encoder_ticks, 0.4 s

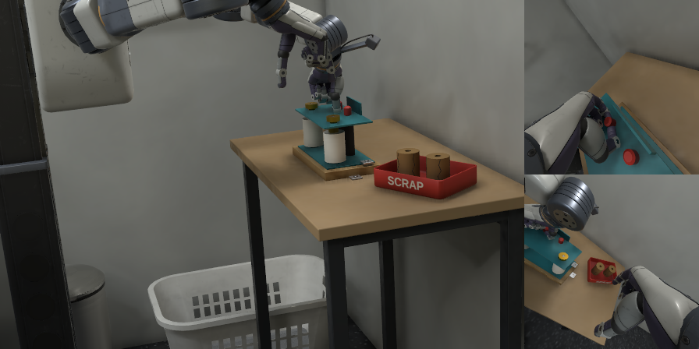R joints 114 64 -107 136 -115 75 -103, 449 -211 247, 0 -1 -100, 100 1 0, 58, tips 14 -3 125, 15 96 126, 7 44 74, -10 40 66, -22 39 59. L joints 87 6 -103 73 68 -106 144, 591 58 106, 4 0 -100, -23 -97 -1, 2, tips 18 -35 103, 19 -58 104, 7 -45 63, -10 -43 56, -22 -42 51. Torso joints 698. Base. Camera -4 -1795 540, 21 94 -28, 97 -24 -8
3343,2771,833,3601,738,2905,871,58,14,-3,125,15,96,126,7,44,74,-10,40,66,-22,39,59,3035,2114,874,2877,2818,846,3690,2,18,-35,103,19,-58,104,7,-45,63,-10,-43,56,-22,-42,51,698,0,0,2048

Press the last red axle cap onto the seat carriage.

3343,2767,833,3594,741,2904,868,58,15,-3,124,15,97,126,7,44,73,-10,40,66,-21,40,59,3027,2112,872,2868,2819,853,3682,0,20,-52,95,22,-41,97,7,-45,63,-10,-43,56,-21,-41,51,697,0,0,2048
